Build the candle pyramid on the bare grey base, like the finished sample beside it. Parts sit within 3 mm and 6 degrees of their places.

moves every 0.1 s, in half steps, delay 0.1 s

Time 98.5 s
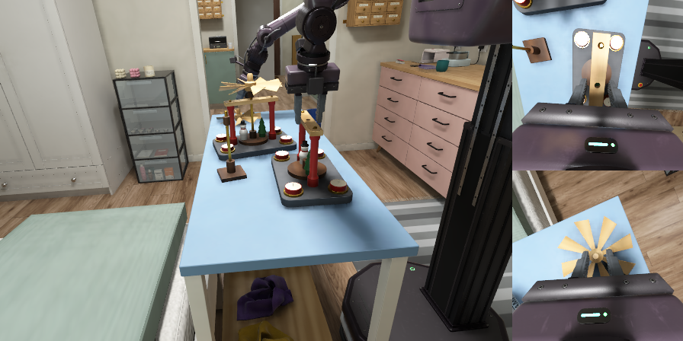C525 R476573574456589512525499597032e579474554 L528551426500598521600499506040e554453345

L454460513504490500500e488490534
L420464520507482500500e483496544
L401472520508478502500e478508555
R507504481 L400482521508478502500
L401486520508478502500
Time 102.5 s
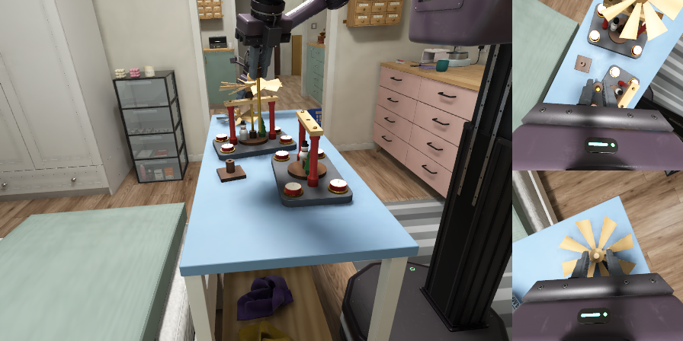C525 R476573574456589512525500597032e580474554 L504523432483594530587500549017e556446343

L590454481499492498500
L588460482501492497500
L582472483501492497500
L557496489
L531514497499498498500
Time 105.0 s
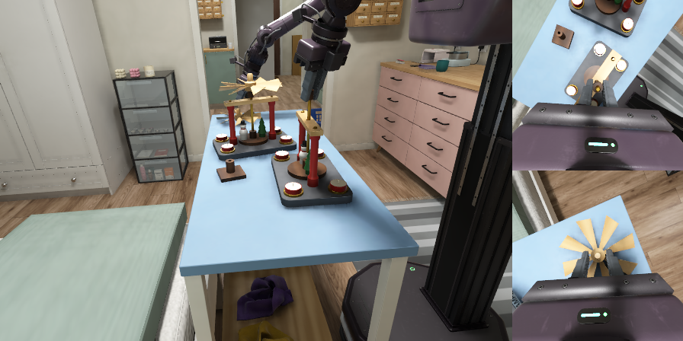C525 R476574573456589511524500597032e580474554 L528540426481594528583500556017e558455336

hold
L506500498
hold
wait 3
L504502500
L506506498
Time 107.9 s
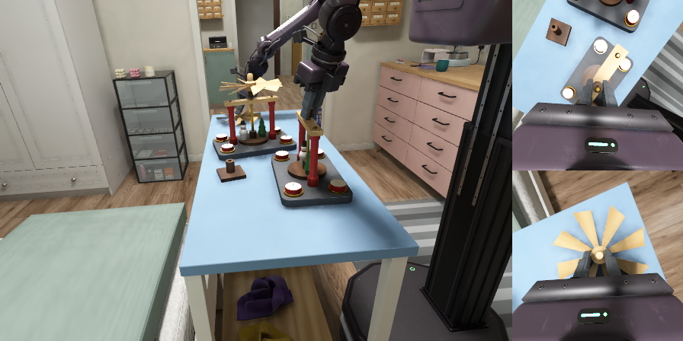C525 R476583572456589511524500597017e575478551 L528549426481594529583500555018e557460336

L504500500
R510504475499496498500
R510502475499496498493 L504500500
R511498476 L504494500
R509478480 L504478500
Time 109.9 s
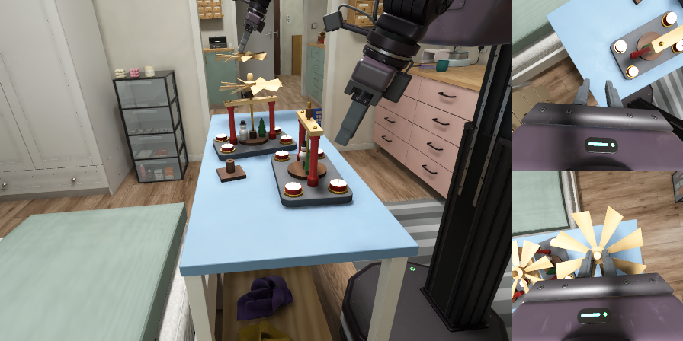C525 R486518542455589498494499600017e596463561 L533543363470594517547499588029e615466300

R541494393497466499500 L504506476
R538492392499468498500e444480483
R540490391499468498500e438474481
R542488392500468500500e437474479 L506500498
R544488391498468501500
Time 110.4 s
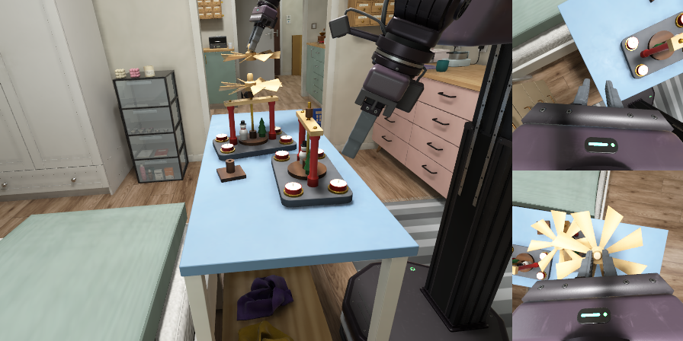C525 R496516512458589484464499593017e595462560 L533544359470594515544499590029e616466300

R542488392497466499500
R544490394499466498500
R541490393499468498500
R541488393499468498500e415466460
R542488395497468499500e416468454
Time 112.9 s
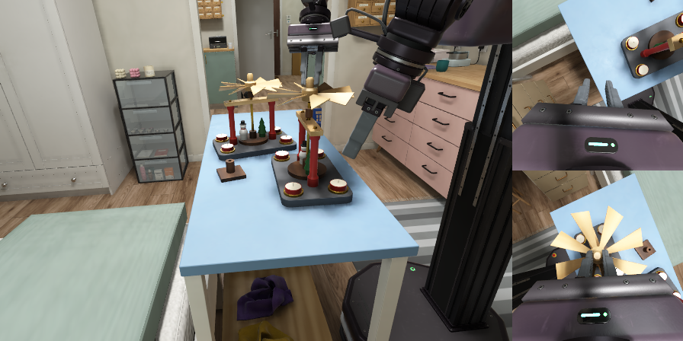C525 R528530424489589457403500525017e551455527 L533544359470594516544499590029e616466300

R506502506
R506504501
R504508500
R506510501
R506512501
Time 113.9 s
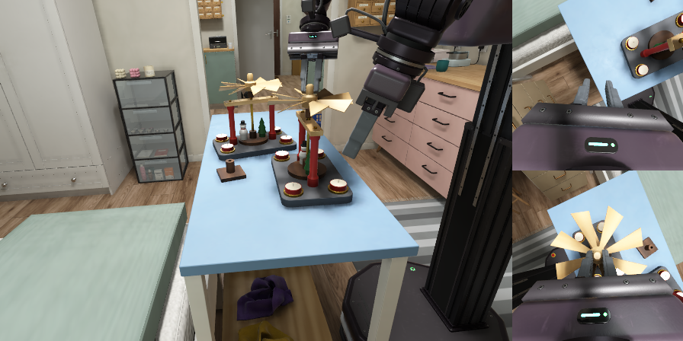C525 R528535425488589457403500526017e551457528 L533544359470594515544499590029e616466300

hold
hold
R506500501500500500512
R506498501
hold
hold
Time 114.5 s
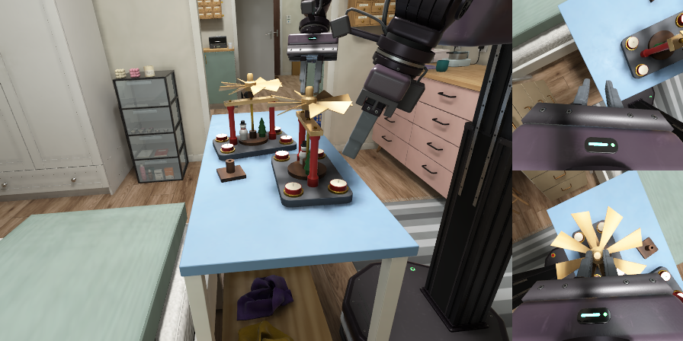C525 R528535425488589457403500526026e551458528 L533544359470594515544499590029e616466300

hold
hold
R504500502
R504494502
R504476500
R503458505e497480488
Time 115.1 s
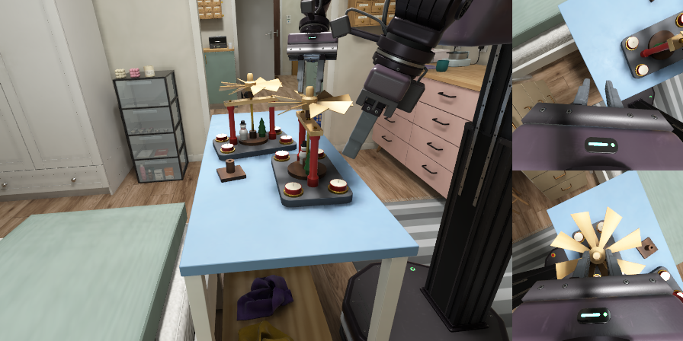C525 R528534425488589457403500526029e551457528 L533544359470594515544499590029e616466300

R492448536
R480446570
R475458590
R469472600
R468480601
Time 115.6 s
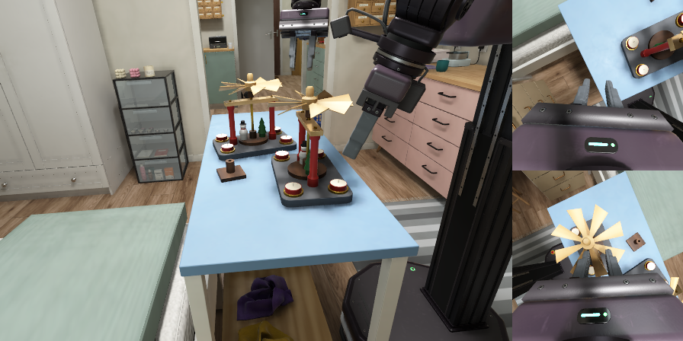C525 R523522438488589457403500526029e561453539 L533544359470594516544499590029e616466300

R468480599e530502524
R471482595e520496513
R473482588
R481486567
R490492544
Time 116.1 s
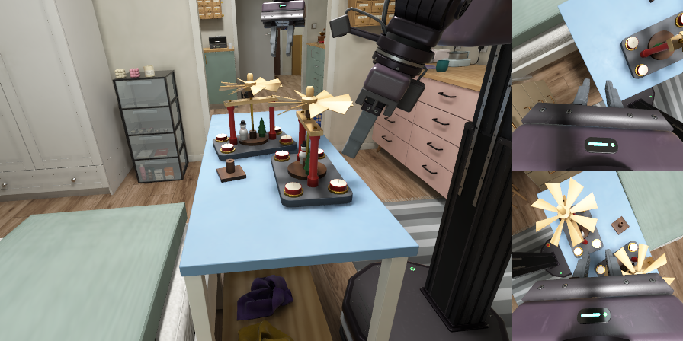C525 R513516466488589456403500526029e579455553 L533544359470594515544499590029e616466300

R497496521
hold
hold
hold
hold
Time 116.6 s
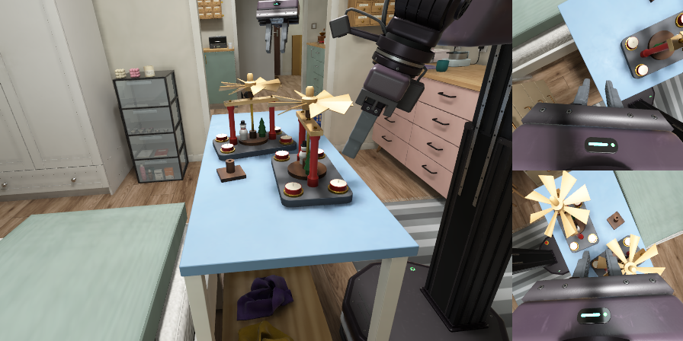C525 R511515470488589457403500526029e580455554 L533544359470594515544499590029e616466300

hold
hold
hold
hold
hold
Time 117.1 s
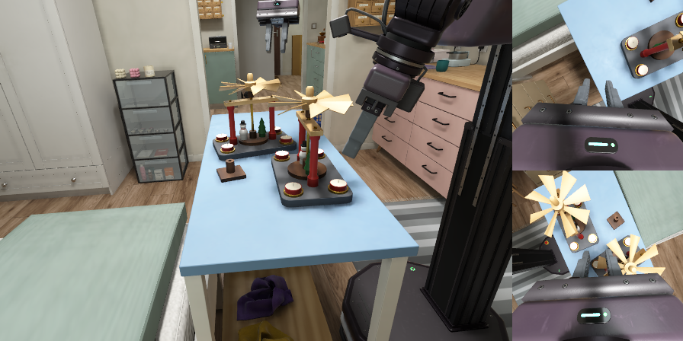C525 R511515470488589457403500526029e580455554 L533544359470594515544499590029e616466300

R506500501
hold
hold
hold
hold
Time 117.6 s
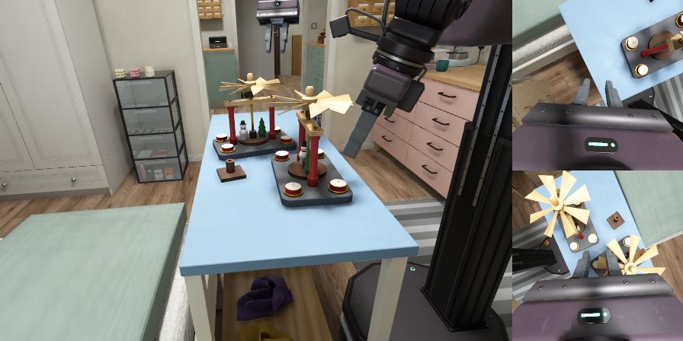C525 R511515470488589457403500526029e580455554 L533544359470594515544499590029e616466300

done
